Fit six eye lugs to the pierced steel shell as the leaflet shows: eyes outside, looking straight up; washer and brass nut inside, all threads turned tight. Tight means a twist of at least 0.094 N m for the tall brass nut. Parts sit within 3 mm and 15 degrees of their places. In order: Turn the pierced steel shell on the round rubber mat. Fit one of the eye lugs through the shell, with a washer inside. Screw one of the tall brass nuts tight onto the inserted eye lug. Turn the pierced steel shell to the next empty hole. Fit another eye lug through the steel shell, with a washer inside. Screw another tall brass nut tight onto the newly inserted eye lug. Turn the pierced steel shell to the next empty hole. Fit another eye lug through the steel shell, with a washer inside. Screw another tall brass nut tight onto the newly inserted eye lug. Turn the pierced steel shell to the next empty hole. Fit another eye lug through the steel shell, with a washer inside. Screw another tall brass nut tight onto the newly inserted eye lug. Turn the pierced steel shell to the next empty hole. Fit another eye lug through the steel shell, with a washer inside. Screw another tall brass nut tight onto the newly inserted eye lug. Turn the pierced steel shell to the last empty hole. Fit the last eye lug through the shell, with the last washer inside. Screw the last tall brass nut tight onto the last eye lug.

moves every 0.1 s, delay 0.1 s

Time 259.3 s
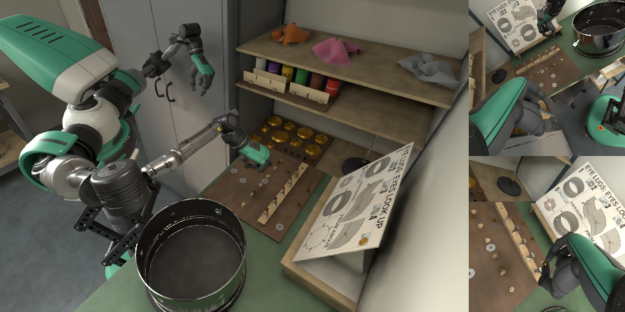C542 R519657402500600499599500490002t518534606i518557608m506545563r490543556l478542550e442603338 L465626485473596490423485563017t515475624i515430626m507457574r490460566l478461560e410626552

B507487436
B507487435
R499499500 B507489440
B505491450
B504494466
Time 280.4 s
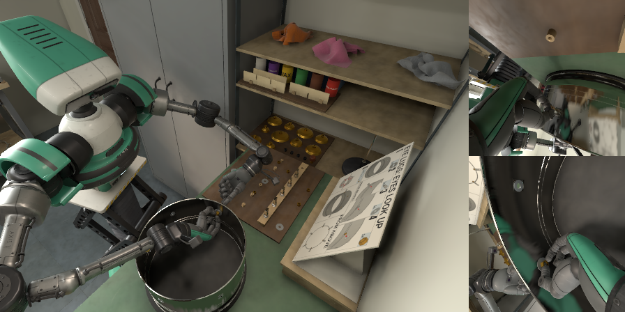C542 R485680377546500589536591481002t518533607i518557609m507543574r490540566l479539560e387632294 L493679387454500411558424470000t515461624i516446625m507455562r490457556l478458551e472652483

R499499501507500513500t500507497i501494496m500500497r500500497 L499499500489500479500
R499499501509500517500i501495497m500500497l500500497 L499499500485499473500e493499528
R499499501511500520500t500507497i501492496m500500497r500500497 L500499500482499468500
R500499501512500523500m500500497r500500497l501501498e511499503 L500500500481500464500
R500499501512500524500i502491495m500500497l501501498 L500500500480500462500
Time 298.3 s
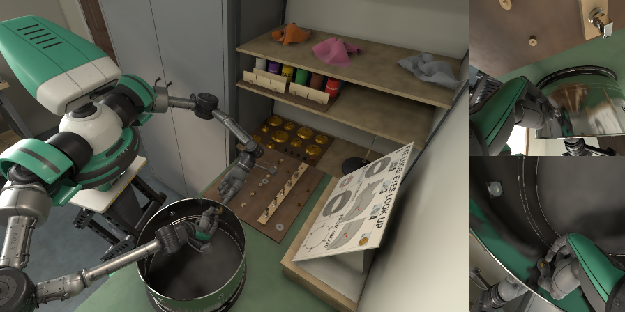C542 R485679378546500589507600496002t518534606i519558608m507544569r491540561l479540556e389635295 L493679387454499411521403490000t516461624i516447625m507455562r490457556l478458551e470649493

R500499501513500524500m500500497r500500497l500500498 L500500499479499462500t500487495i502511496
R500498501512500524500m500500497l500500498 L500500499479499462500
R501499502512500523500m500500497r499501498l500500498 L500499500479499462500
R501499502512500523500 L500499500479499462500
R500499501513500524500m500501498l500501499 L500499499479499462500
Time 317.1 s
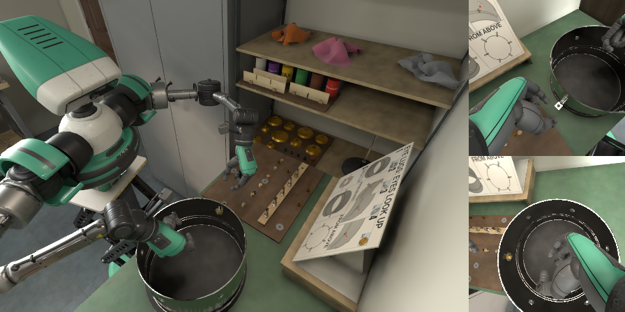C542 R465657348510567573563553443016t517525606i517569608m506544574r490540566l479539559e367625292 L498658391451587495443473578014t515474624i515432625m506457574r490460566l478461559e475630488

R489499485485475492500 L498497487496522483500
R488499485485475492500 L498497487495522483500
R487499486485476491500 L499497487495522482500
R487500487485475491500 L498497488495523483500
R488500487485475491500 L498497488496524484500e501499493
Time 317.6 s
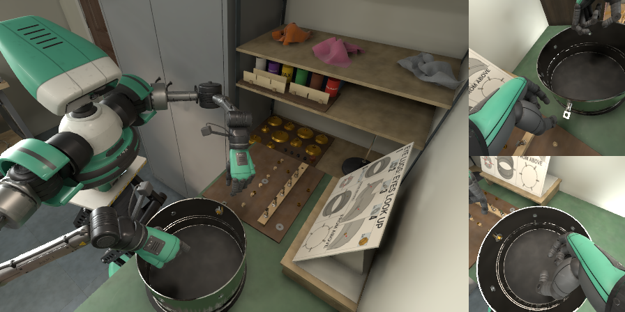C542 R458657340494585553590527466016t517525606i517569608m506544574r490540566l479539559e360625293 L498657384481598502474493596014t515474624i515432625m506457574r490460566l478461559e476630484

R488500486484475492500 L499498488496524486500e501500492
R487500486484475492500 L499498487496525489500e501502489
R486500486485475492500 L499499488496526491500
R486500486485475492500 L500498488496528493500
R486500486485475491500 L501497488497528494500
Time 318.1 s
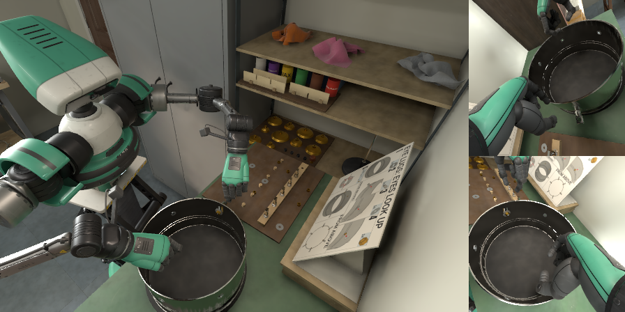C542 R451658331491597524600508505016t517525606i517569608m506544574r490540566l479539559e352624294 L499656378503600498518501598014t515474624i515432625m506457574r490460566l478461559e477631478

R486500487486475491500 L501498488498528495500
R486501486486475492500 L501498489498528495500
R487503487487475493500 L500501489498527496500
R488506488488477494500 L500504490498525496500
R489508489491481495500 L500506492498520496500
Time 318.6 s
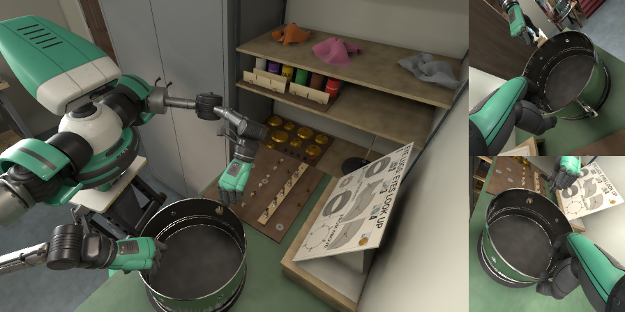C542 R445659323502600497588499547016t517525606i517569608m506544574r490540566l479539559e343624297 L499655371509599490563502578014t515474624i515432625m506457574r490460566l478461559e477632464

R491509492494485496500 L501507494498515497500
R495509495496490498500 L501508496499509498500
R497509497497494499500e497503501 L500507498500505499500
Re499504500 L500505500e500499500
L500502500500501500500
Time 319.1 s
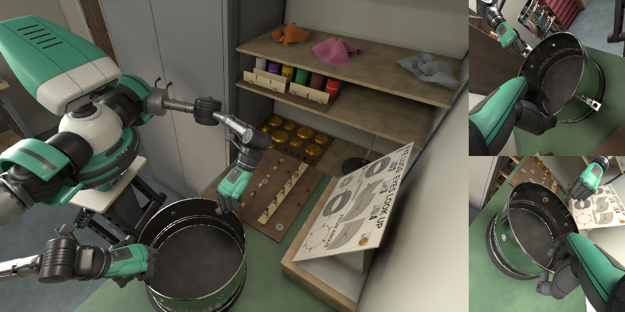C542 R442664320509599489577500564016t517525606i517569608m506544574r490540566l479539559e338624299 L500659369511599487577500563014t515474624i515432625m506457574r490460566l478461559e476632457

hold
hold
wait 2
R500505501t500505500i500495500 L502503500t500495500i500504500
R501510502 L504507499
R501517502i500495500 L504514499i500504500
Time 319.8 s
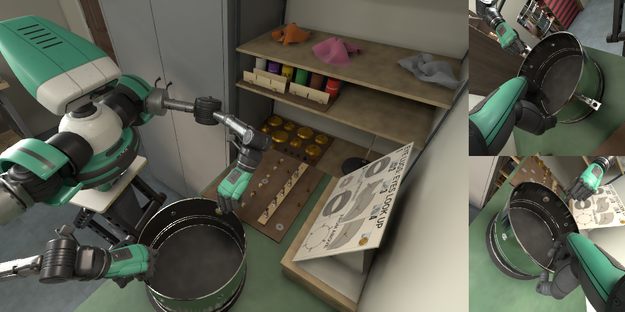C542 R442664320509599489577500564015t517526606i517568608m506544574r490540566l479539559e338624299 L500660369511598486578500563013t516473624i515433625m506457574r490460566l478461559e476632457

R501520501t500502500i500495500 L503518499500499500500t499496500i500505500
R500519500i500495500 L502517500t499496500
R499513500t500502500i500495500 L500511500t500496500i501505500
R499506500t500503500i500495500 L500505500t500496500i501505500
Rt500504500i500495500 Lt500496500i500505500
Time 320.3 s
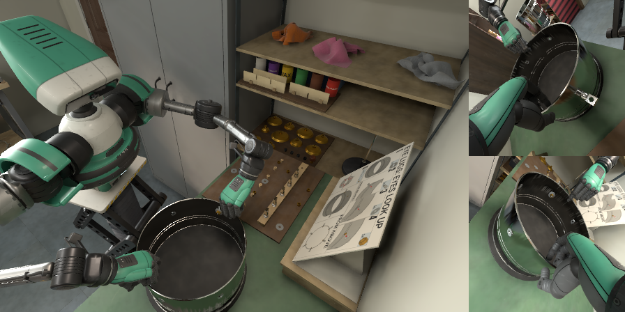C542 R442673320509599489577500564006t517531606i518560608m506544574r490540566l479539559e338624299 L501667368511599487577500564003t515466624i516440625m506457574r490460566l478461559e476636457

Ri501495500 Lt500496500i500505500
Rt500503500i501494500 Lt500496500i500505500
Rt500499500i500497500 Lt500495500i500502500
Rt501503498i501496497m500499500r500501499l500500499 Lt500498500i500502499
Rt502510494i502492493m500500497r500500498l500500497 Lt501487495i502514494m500500498r500499499l501500499
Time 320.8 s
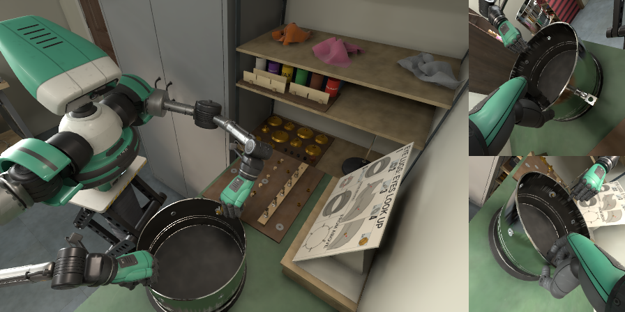C542 R442673321509599489577500564000t517534607i519553609m506544574r490540566l479539559e338624299 L501668368511598486577500564000t515461625i516445626m506457574r490460566l478461559e475636456

Rt502516490i503487489r500500497 Lt503476488i505527487m500500497r500500497l501500497
Rt502517490i502488492m500500497r500500497l501500497 L499499500t504468482i507534480m500500497
R499499500t502519489i502486491m500500497r500500497l501501498 L499497500i507533481m500500497r500500497
R500497500r500500497l501501498 L500495500m500500497r500500497l501499497
R500494500501500500500t502519488i503485490m500500497r500500497l500500498 L500493500m500500497
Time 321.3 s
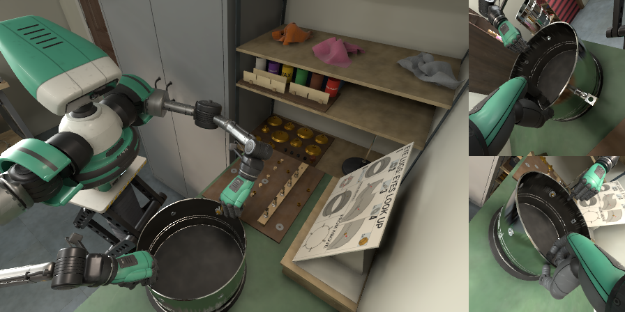C542 R442673320509599489577500563000t518536606i520550606m506545571r490540562l479540556e338624299 L501668368511599487577500564000t515459624i517447625m506456571r490460563l479461557e475636457

R500492499t503519488m500500497r500500497l500500498 L499491501m500500497r500500497
R502492498500498500500t503520487i504484488m500500497l500500498 L497491503500498499500m500500497r500499497l500500498
R503493497500495500500m500500497r499501498l500501498 L495493506500495499500
R506493494500491500500 L491493509500492500500t505469483m500500497r500499498l500500498
R509495490500489500500m500500497r500501499l500501499 L488495512500489500500
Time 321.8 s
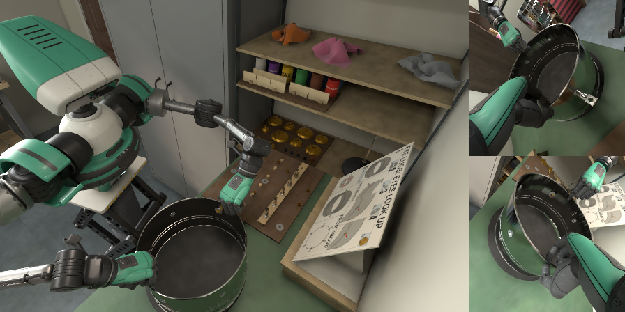C542 R443671319509599490575500566000t517536607i519550607m506545566r490540558l479540552e339624299 L501665369512598487575500566000t515459624i517447625m506456566r490460558l479460553e476635459

R513497488500486500500 L484496513500486500500e502502532
R515498487500483500500i504483487r500501499l500501499 L481498514500483500500m500499498r499499499l500499499e501502535
R517498487499482500500 L479497514500482500500e499501534
R518498488499482500500 L478498514500482500500e498501531
R519497489500482500500r500501499 L477497512500482500500t505468483r500499499l500499499e498497526
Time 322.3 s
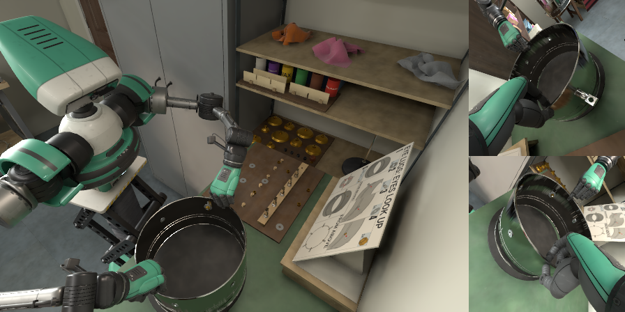C542 R450671313511599493556500583000t518536607i519550607m506545563r490542557l478542551e351626294 L493665375515598491555499583000t515459624i517448625m506455563r490458557l478459551e477637474

R519498491500482500500 L477498511500482501500e497498524
R520497492500482500500 L477497509500482500500e497497520
R521498494499482500500 L476498508500482500500e498494514
R521498495499482500500 L475498506500482500500
R521497496499482500500 L475496504500482500500
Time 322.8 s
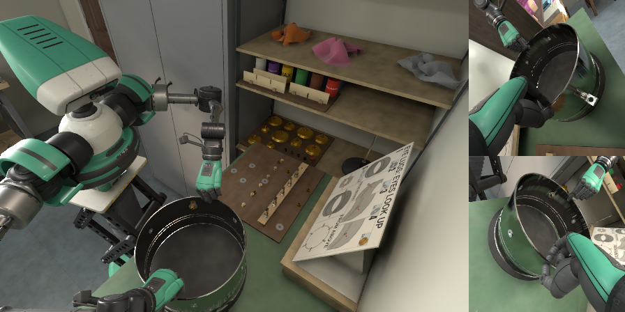C542 R461671308513599497526499597000t518536607i519550608m506545563r490542556l478542551e369627292 L481665380517598496526500597000t515459624i517448625m506455563r490458556l478458551e475636486

R521497498500482500500 L474497503500482500500
R521498500500482501500 L475497502500482500500
R519498502499484500500 L478497500500484500500
R516497502499487500500e529497509 L481497499500486500500
R511497502499490500500e522495507 L486497499500490500500
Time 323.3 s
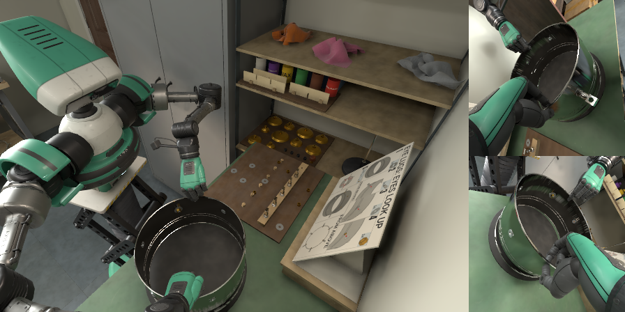C542 R473671307514599501494499600000t518536607i519550608m506545563r490542556l478542551e390628295 L469665381517598501495500600000t515459624i517448625m506455563r490458556l478458551e475633486

R507498502499493500500 L489498499500493500500
R503502502 L494501500
R501502501 L497502500
R499504501 L499504501
R498504501 L499504501
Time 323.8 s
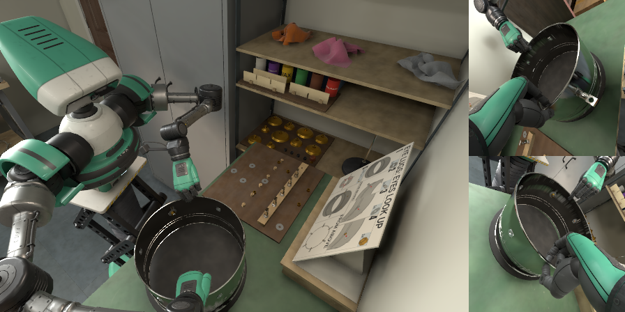C542 R477672307513599502484500599000t518536607i519550608m506545563r490542556l478542551e397628297 L465666381517598503484500599000t515459624i517448625m506455563r490458556l478458551e476633484

R498504501 L499503501
R498505500 L499503500
hold
hold
hold
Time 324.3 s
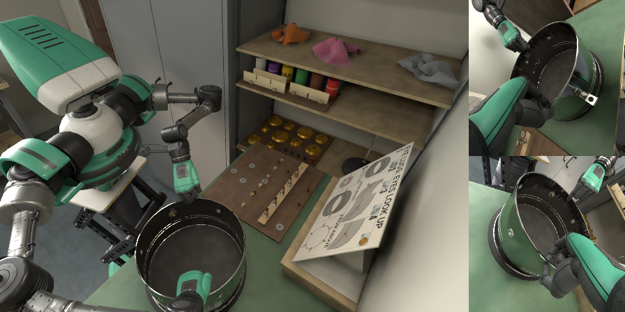C542 R477673308514599502484500599000t518536607i519550607m506545563r490542556l478542551e397628297 L465668381517598503484500599000t515459624i517448625m506455563r490458556l478458551e476635484

Re498499500
Re498494500
Re498491500
hold
hold
Rt502519487i504484487r499501500 Lt505469483i506529483r500499500
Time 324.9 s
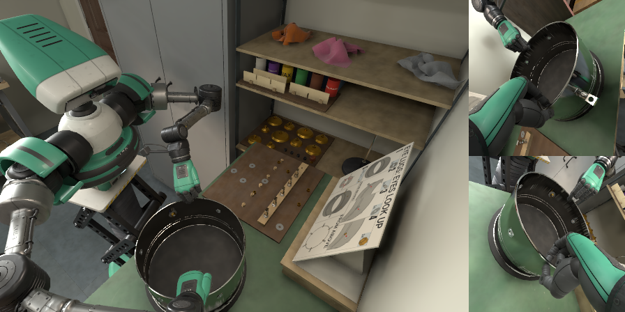C542 R477673308514599502484500599000t518536607i519550607m506545563r490542556l478542551e397625297 L465668381517598503484500599000t515459624i517448625m506455563r490458556l478458551e475634484

R498506499t501510495i502492495 L499501499t502484494i503515494
Rt500499500i500499500r500499500 Lt500501500i500499500r500501500
Ri500501500r501499500 L499500498i499499500r500501500
Rt501498500i500502501 Lt499501500i497499500
R499502498501500500500t500498500i499503501 Lt500501500i499498500
Rt500497500i499503500 Lt501501499i499497499
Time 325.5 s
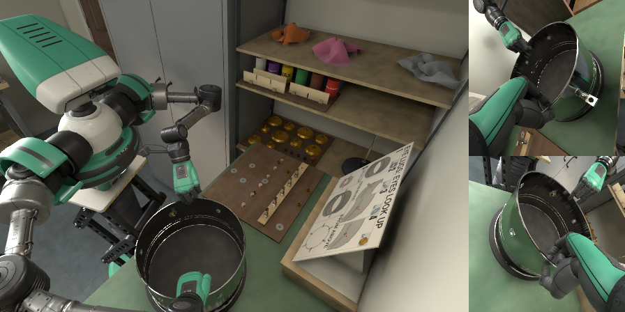C542 R476674308513599502484500599000t518534607i519551608m506545563r491542556l478542551e397626297 L465668381517598503484500599000t515463625i517447625m506455563r490458556l478458551e476634484

Rt499493500i498513499m500500503r500498502l500499501 Lt501508500i498490500m500500502r500501502l500500503
Rt499489500i498518499m500498507r499499506l501498505 Lt500515499i498486500m500501507r500501506l500501503
Rt499487501i498518500m500497508r499499505l500498504 Lt500512500m500501505r500500505l501502506
Rt499490501m500499509l501498506 Lt500506500m500503505r500501503l500501503
Rt499497499m500501508r500500502 Lm500501504r500500502l501502503
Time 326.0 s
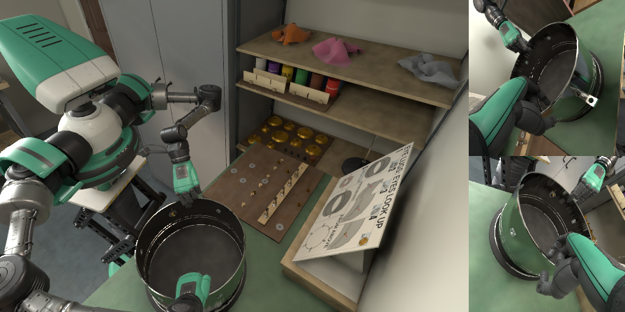C542 R476674308514599503484499599018t517523607i517570607m506543567r490540561l479540555e396626297 L464668381517598503484500599016t515475624i515433625m506456568r490459561l478460554e476634484

Rt500500499m500501509r500500502l501500504 Lt500499500i500499500r500500502l501501503
Rm500502509r500500502l500500502 Lm500500502r500500502
R500504500m500502508r500500502 Lm500499502r500500502
R500501499m500501506r500500502 L500498500r500500502l500500501
R500495499m500500502r500500502 L500494500
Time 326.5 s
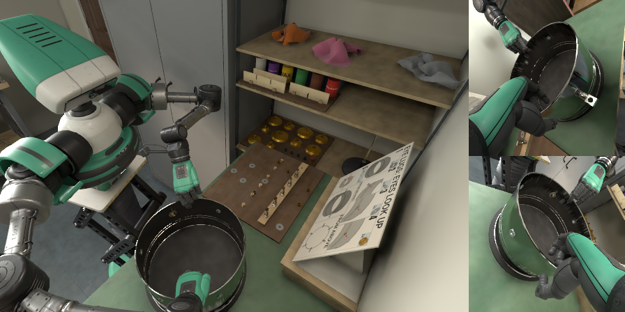C542 R476674308514599503484500599025t517519607i517574608m506544577r490540564l479539559e396626297 L464668381517598503484500599017t515476624i515431625m506458572r490459564l479461559e476634484

R500488500m500500502 L500489500m500499501
R500483501m500499497 L500485501r500501501
R499479506500501500500m500499495 L501480505500498501500
R498476514500503501500 L503477511500497502500
R496476524500506501500e488490496 L505476520500495503500
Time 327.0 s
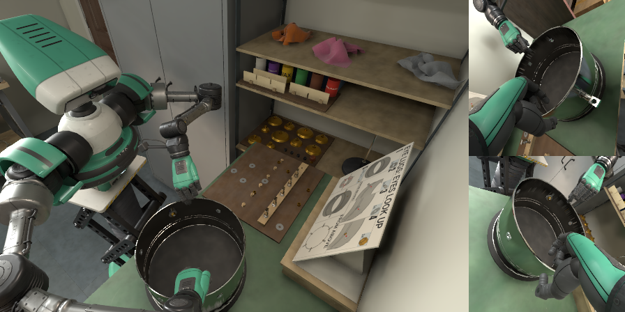C542 R476668308514599503485499599024t517519607i517574608m506544577r490540566l479539559e396624297 L465662382517599503483500599017t515476624i515431625m506456574r490460566l479461559e476631484

R494480535500509501500e484491495 L507477529500493504500e495490526
R492483545501512501500e482495494 L509479538499490505500e490491536
R492485554501514501500e483496495 L511480546499487507500e484492544
R494489558502515502500e489496497 L512483552500486508500
R499491560502515502500e497496499 L513484554500486508500
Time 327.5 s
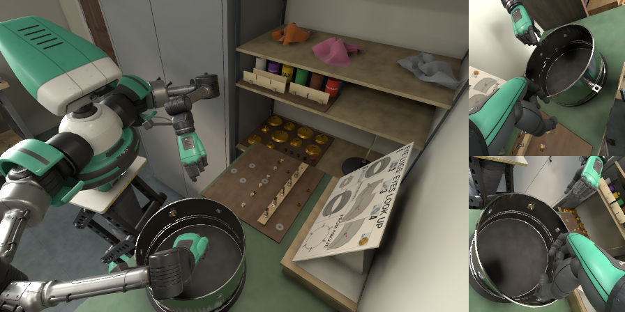C542 R473658327512599500502499600024t517519607i517574608m506544575r490540566l479539559e389620295 L468651398508600503469499595017t515476624i515431625m506456574r490460566l479461559e472627499

R505493559502515502500e507496502 L514484555500486509500
R512495559502515501500e515493506 L514484555500486509500
R518497558502516501500e523489509 L514483555501486509500
R523499557502516501500 L514484555501486509500
R525500557501515501500 L514483555500485509500
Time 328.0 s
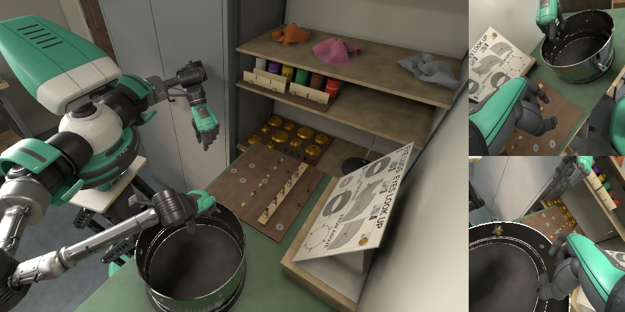C542 R476655358507600500529498596024t517519607i517574608m506544575r490540566l479539559e394617297 L474642426493600502447494584017t515476624i515431625m506456574r490460566l479461559e455625523

R526503557501515501500 L514484555500485508500
R525507555501516501500e536486524 L514484556500485508500
R524513552502516501500e534487526 L514484555500486509500
R522522549502515501500e533490528 L513483554500486509500
R522529547501515501500 L513483552500487508500
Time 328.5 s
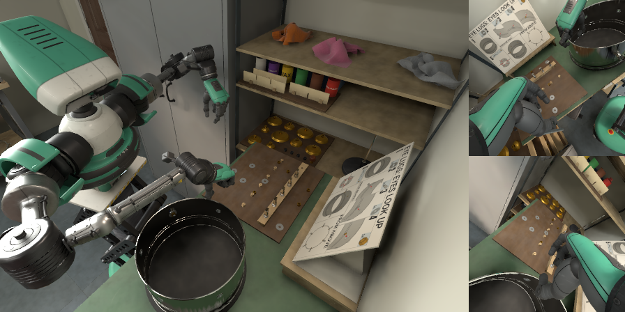C542 R488658386503600500554498584024t517519607i517574608m506544575r490540566l479539559e413610308 L480634454478597497428486568017t515476624i515431625m506456574r490460566l479461559e435622537

R521535545501516501500 L512486547500488507500
R520540544501516501500 L510489540500490506500
R520542543501516500500 L507491530501492505500
R520541542501515500500e530507545 L505494520501495503500
R519541542501515501500e527511546 L503496511501497501500
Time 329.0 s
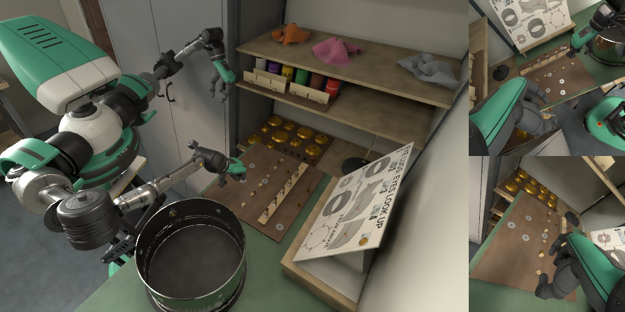C542 R498676409500600501575500566024t517519607i517574608m506544575r490540566l479539559e430610326 L485627477468594490418477553017t515476624i515431625m506456574r490460566l479461559e427621540

R519541541501515501500e524517549
R517536538501514500500e519518546
R514531532501512500500e514522539
R511523524500510500500e509527528
R509517516500507500500e505526518
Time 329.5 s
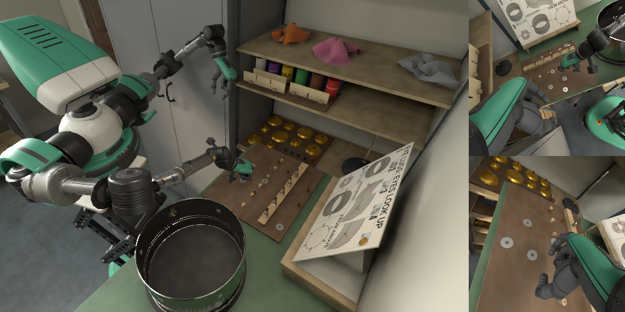C542 R506695429497600503589502546024t517519607i517574608m506544575r490540566l479539559e441618349 L485626480467594490417476550017t515476624i515431625m506456574r490460566l479461559e427621540

R505510509500504499500e502518509
hold
hold
R501501500
R502504501
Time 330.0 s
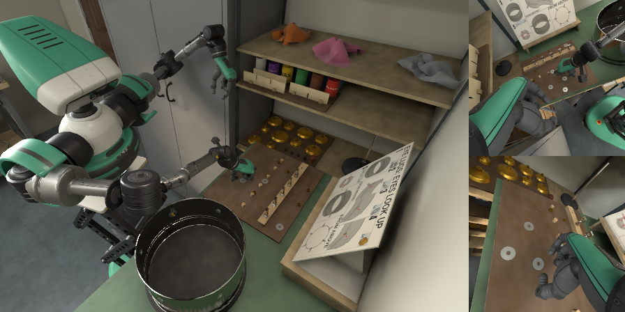C542 R508700434497600503592501540024t517519607i517574608m506544575r490540566l479539559e442626354 L485626480467594490417476550017t515476624i515431625m506456574r490460566l479461559e427621540

R502508503e500511503
R503512503e499519502
R503514503e500522505
R502513502e499519503
R500511501e499515502
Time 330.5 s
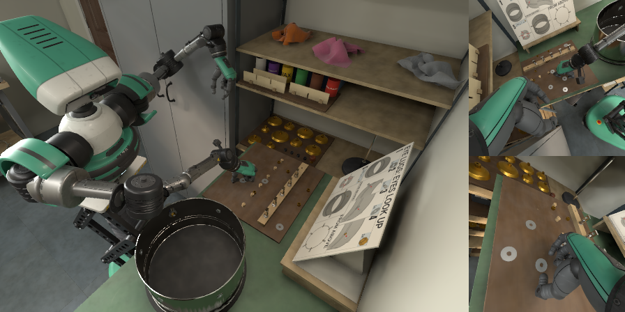C542 R510704435497600503592501540024t517519607i517574608m506544575r490540566l479539559e442633356 L485626480467594490417476550017t515476624i515431625m506456574r490460566l479461559e427621540

R500508500e498511499
R500505500e499509500
Rt500501500e499507500
R500504500
hold
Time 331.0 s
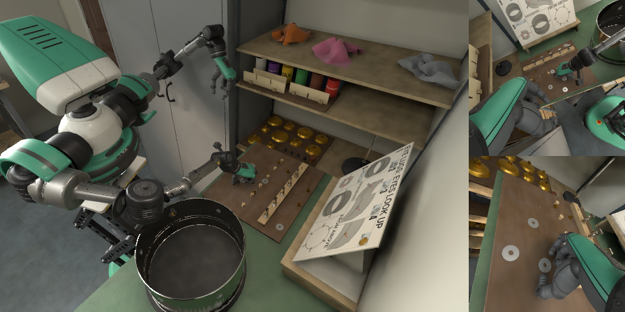C542 R510707436498600503592501540024t516520606i517574607m506544575r490540566l479539559e441638356 L485626480467594490417476550017t515476624i515431625m506456574r490460566l479461559e427621540

hold
Rt500502500i500498501
Rt500504500i500496501
hold
R499504499t501504500i501496501
Ri501496501 L500500500
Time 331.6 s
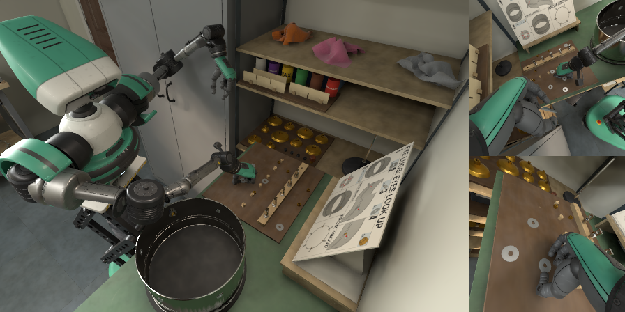C542 R510707436498600503592501540019t516523606i517570607m506544575r490540566l479539559e441638356 L485626480467594490417476550017t515476624i515431625m506456574r490460566l479461559e427621540

Rt501503500i501496501
Ri500496501
Rt500503501i500496501
Rt500503501i500496501
Rt500504501i500496501
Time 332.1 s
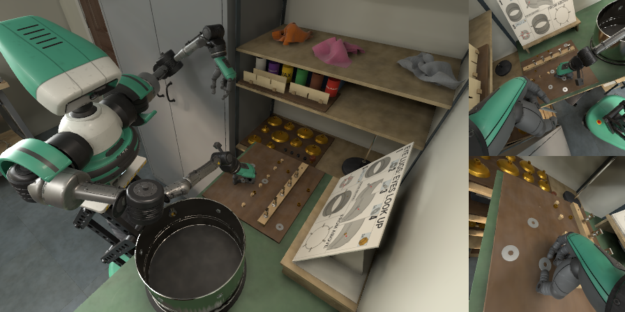C542 R510707436498600503592501540013t517526606i518565607m506544575r490540566l479539559e441638356 L485626480467594490417476550017t515476624i515431625m506456574r490460566l479461559e427621540

Ri500496501
Rt500501499i500499499m500500499
Rt501504498i501496498m500500497r500500498l500501498
Rt501505498i501495498r500500497l501500497
Rm500500497l501501497
Rm500500497r500500497l501501497
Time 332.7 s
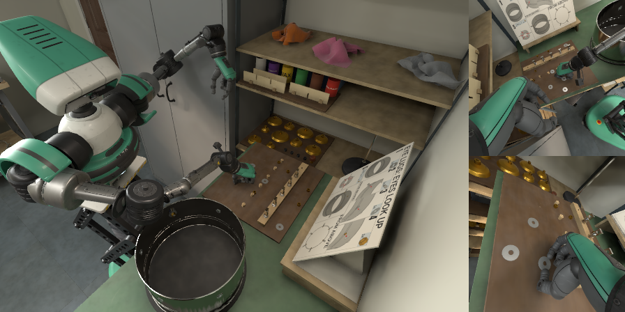C542 R510707436498600503592501540011t517528606i518564607m506544572r490540564l479539557e441638356 L485626480467594490417476550017t515476624i515431625m506456574r490460566l479461559e427621540

Rm500500497r500500497
hold
Rm500500497r500500497l500500498
L502500500
R500504500 L506503498
R500503500m500500497r500501498l500501498e499506500 L511506495500500499500
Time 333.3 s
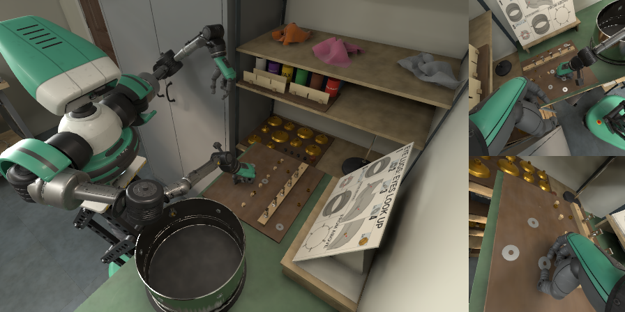C542 R510707436498600503592501540011t517528606i518564607m506544567r490540559l479540553e441638356 L485626480467594490417476550017t515476624i515431625m506456574r490460566l479461559e427621540

R500502500e499507500 L519509490500501498500
Re498508499 L526512486501501497500
R500500500m500501498r500501499l500501499 L534517482501502496500
R500499500e498507499 L540521478501502495500
R500496500e498507498 L544523476501502494500
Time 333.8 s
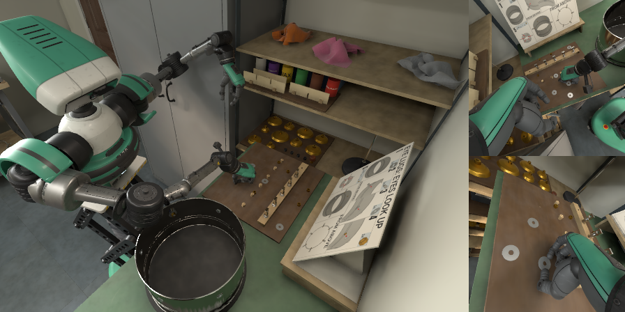C542 R510707436498600503592501540011t517528607i518564608m506544564r490541557l478542551e441641356 L496631474471595492417479551017t515476624i515431625m506456574r490460566l479461559e435622537

R500493499500501500500t500503498r499501499e498506497 L546523475501502493500
R498488496501503501500t500501499i501496498m500500501r499501500l500499500e498505494 L546523475501502493500
R497483492503505503500t500500499i501497498m500500502r500500501l501499502e497506490 L545523475501502493500
R495477485506509506500m500499503r500500503 L545523475501502493500e527506477
R493473479508513508500i500497499m500499503r500499503l501499502 L546524474501502493500e526505475
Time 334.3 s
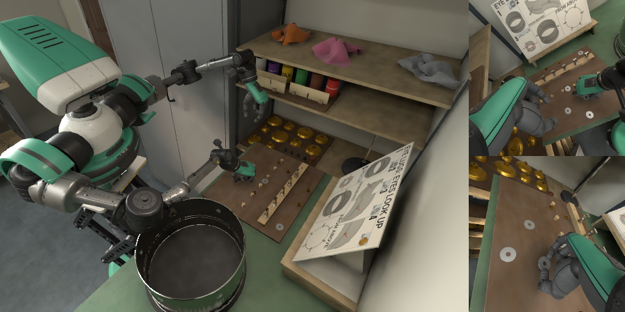C542 R509702435496600505593502536011t517528607i518564608m506545564r490542557l478541551e439644353 L520643462480598495417486554017t515476624i515431625m506456574r490460566l479461559e451627527

R491470474511517511500t500502499 L546523474502502493500
R489470469513520513500i500497499 L546524474502502493500
R487470466515521514500i501496498m500501499r500501499 L546524475501502493500
R487470465515522514500t500503498m500501498r500501498l500501499 L545524475501502493500
R486470465515522515500i501494497m500501498l500501498 L543524477501501493500
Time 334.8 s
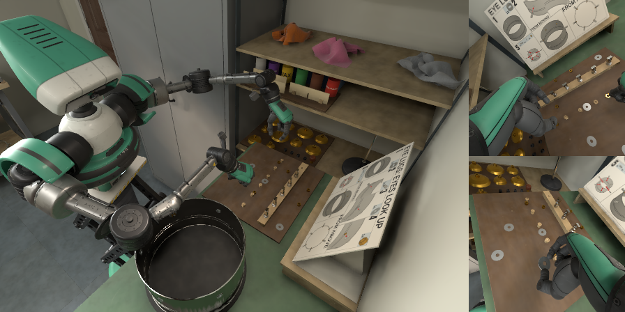C542 R504687422483594528598516508011t517528607i518564608m506544566r490542559l479540554e435643338 L545655449489599498418493557017t515476624i515431625m506456574r490460566l479461559e465630511

R486470466515522515500t500504498m500500498r500501498 L539525479501501493500
R486470466515522515500r500501498 L532527483501501494500
R485470466515522515500e481495471 L525529488501501496500
R485471466515522515500 L516530493500501497500
R485471466515522515500 L509530497
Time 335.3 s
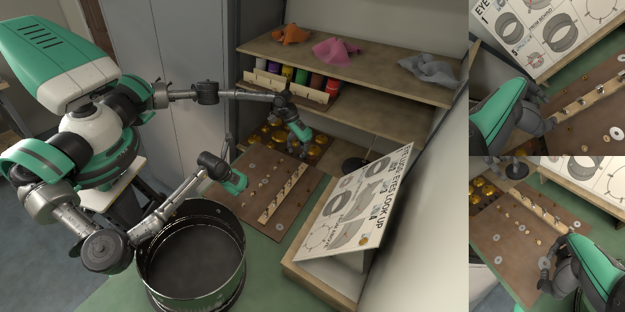C542 R497671405478577560588542478011t517528607i518564608m506545564r490543556l478541552e426642322 L563669440498600500420498559017t515476624i515431625m506456574r490460566l479461559e473634494

R484473466516521515500 L504526500e499508499
R483475465517521515500 L502522500e498506500
R483481463517521515500 L501516500e499504500
R483488460518520514500 L500512500
R483496458518520514500
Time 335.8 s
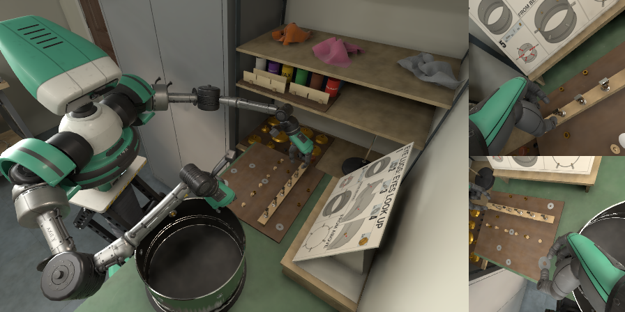C542 R489657388490552585562570464011t517528607i518564608m506544563r490543556l478541551e412642308 L566682439499600500420500560017t515476624i515431625m506456574r490460566l479461559e473638491

R482502459519520514500
R483509463519520514500
R485517468518520514500
R489525477518519514500t499503498i501495498m500501499l500500499
R492532485518519513500t499501499i501496499m500501500l501500500e467504493
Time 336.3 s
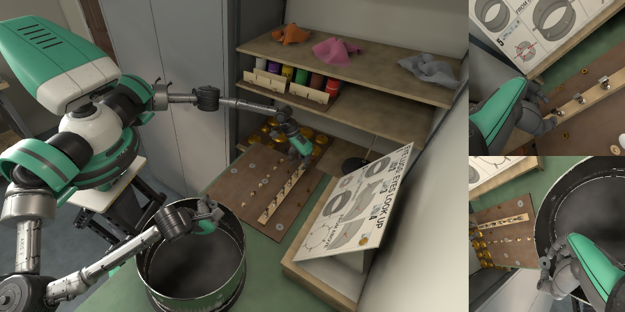C542 R482658368515523596529592474011t517528607i518564608m506545563r490543556l478541551e390645298 L566683439500600500420500560017t515476624i515431625m506456574r490460566l479461559e473639491

R494536495516518512500t499500499i500497499m500500502r500499502l500500501
R496536503514516511500m500499503l501499502
R497531510511513509500m500499503r500499503l500499503
R498524513508509506500m500499502
R498516514505505504500
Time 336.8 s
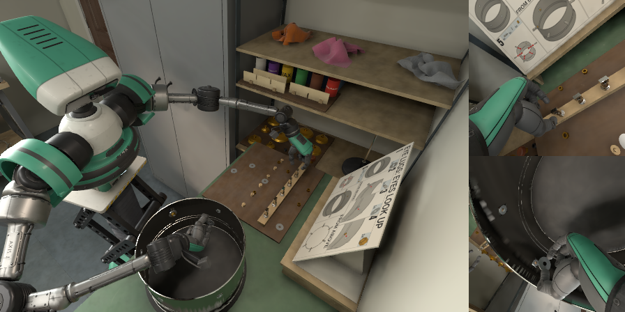C542 R481675366541502591504600496011t517527607i518564608m506544566r490542558l479541553e379649296 L566683439500600500420500560017t515476624i515431625m506456574r490460566l479461559e473639492

R498508513502503502500
R499503511
R499501508
hold
hold
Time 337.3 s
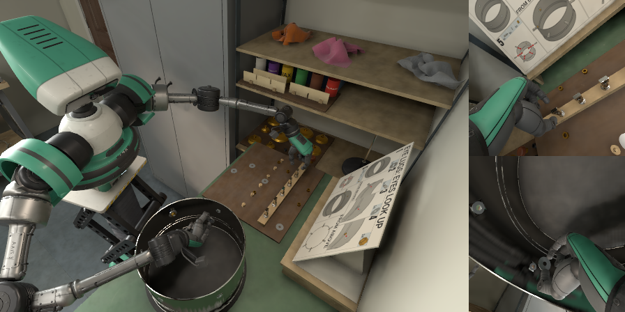C542 R480679372546500589500600500011t517527607i518564608m506544567r490542560l478540554e379651297 L566683439500600500420500560017t515476624i515431625m506456574r490460566l479461559e473639492

R500500500
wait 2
Re501491497
Re503483495
Re504480494
Re504481495
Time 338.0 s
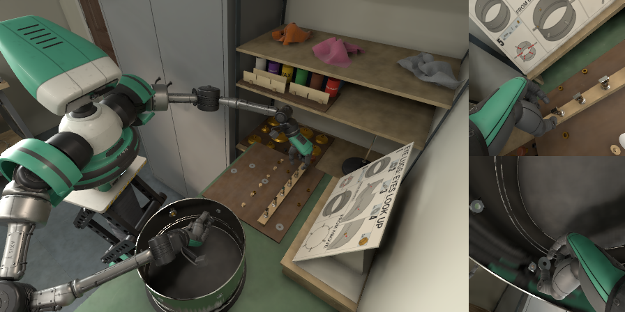C542 R480679372546500589500600500011t517527607i518564608m506544567r490542560l478540554e380648296 L566683439500600500420500560017t515476624i515431625m506456574r490460566l479461559e473639492

Re504482496
Re504482497
Re504483497
R500499500e505484498
Re504484498
